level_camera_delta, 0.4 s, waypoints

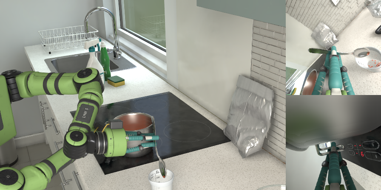R -179 647 1269, 25 28 93, 42 83 -36, 12. L -2 535 987, 93 16 32, 26 33 -91, 17. Camera 710, -2 37 93, 100 6 0

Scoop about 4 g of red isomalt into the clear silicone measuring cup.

R500500500500500500488 L499500500501499499483
